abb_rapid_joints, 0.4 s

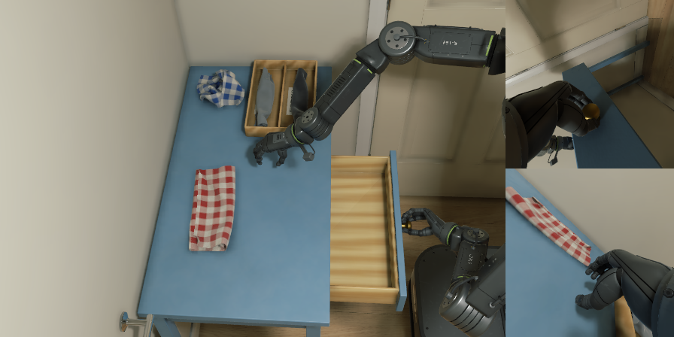R joints 88 20 -123 66 -138 36 -92, 706 -128 835, 21 0 -98, 98 -1 21, 39, tips 12 13 105, 18 65 106, 3 65 105, -11 66 102, -23 68 92. L joints 38 28 -121 107 -59 -66 32, 318 -8 704, 93 0 -37, 0 100 0, 11, tips 13 -28 104, 17 -52 105, 4 -51 103, -11 -48 102, -23 -51 92. Torso joints 696. Base. Camera 560 887 2154, 12 -60 -79, -99 -9 -8
T_ROB_R: MoveAbsJ [88.4,19.8,-122.6,66.0,-138.1,36.2,-92.3], vmax, fine, tool0;
T_ROB_R: g_MoveTo 39.3;
T_ROB_R: Set_thumb [12.5,13.5,104.6];
T_ROB_R: Set_index [17.8,65.3,105.7];
T_ROB_R: Set_middle [3.0,65.5,105.5];
T_ROB_R: Set_ring [-10.6,66.0,102.4];
T_ROB_R: Set_little [-22.6,67.6,92.0];
T_ROB_L: MoveAbsJ [38.0,28.1,-120.8,107.0,-59.2,-65.9,32.1], vmax, fine, tool0;
T_ROB_L: g_MoveTo 11.2;
T_ROB_L: Set_thumb [12.7,-28.0,103.5];
T_ROB_L: Set_index [17.3,-52.4,105.1];
T_ROB_L: Set_middle [3.9,-51.4,103.3];
T_ROB_L: Set_ring [-10.7,-48.4,101.8];
T_ROB_L: Set_little [-23.3,-50.6,92.0];
Set_torso [696.2];
Set_base [0.0,0.0,0.0];

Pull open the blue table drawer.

T_ROB_R: MoveAbsJ [88.5,19.9,-122.6,66.1,-138.1,36.3,-92.2], vmax, fine, tool0;
T_ROB_R: Set_thumb [12.2,13.0,104.5];
T_ROB_R: Set_index [17.9,64.8,105.7];
T_ROB_R: Set_middle [3.0,66.1,105.5];
T_ROB_R: Set_ring [-10.5,66.1,101.9];
T_ROB_R: Set_little [-22.6,67.8,92.0];
T_ROB_L: MoveAbsJ [34.5,29.0,-119.0,108.0,-60.8,-66.0,30.0], vmax, fine, tool0;
T_ROB_L: g_MoveTo 0.0;
T_ROB_L: Set_thumb [18.6,-47.3,96.3];
T_ROB_L: Set_index [17.3,-38.9,100.8];
T_ROB_L: Set_middle [4.1,-48.3,101.9];
T_ROB_L: Set_ring [-10.6,-48.9,102.8];
T_ROB_L: Set_little [-23.3,-50.5,92.0];
